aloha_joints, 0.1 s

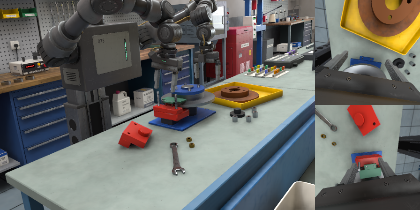R joints 122 1 -112 99 -68 37 87, 449 -34 175, -14 -7 -99, -97 -16 15, 62. L joints 125 48 -120 129 -74 16 73, 421 323 142, 0 0 -100, 100 -7 0, 110. Torso joints 711. Base. Camera 1210 -950 459, -63 72 -29, 76 64 -7
[2.180, 0.842, -2.094, 2.245, -1.284, 0.277, 1.272, 1.00, 2.121, 0.016, -1.949, 1.730, -1.180, 0.638, 1.519, 0.56, 0.711, 0.000, 0.000, 0.000]

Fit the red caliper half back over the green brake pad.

[2.181, 0.843, -2.094, 2.245, -1.284, 0.278, 1.272, 1.00, 2.125, 0.066, -2.044, 1.699, -1.214, 0.721, 1.273, 0.54, 0.711, 0.000, 0.000, 0.000]
